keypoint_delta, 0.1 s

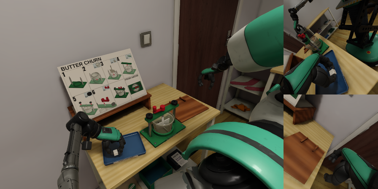R 345 478 830, -1 100 0, -57 0 82, 44, tips 15 17 124, 23 77 126, 6 76 125, -10 40 66, -22 39 59. L -157 556 452, 0 100 0, -94 0 -35, 16, tips 15 -30 124, 24 -61 125, 6 -61 125, -10 -41 62, -22 -40 56. Base. Camera 601, -4 52 85, 100 8 0

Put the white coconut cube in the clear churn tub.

R500500500498500504503500496t500500500i500500500m500500500r500500500l500500500 L502496501513501506485501495t500496499i500502499m500502499r500500500l500500500 B500500500
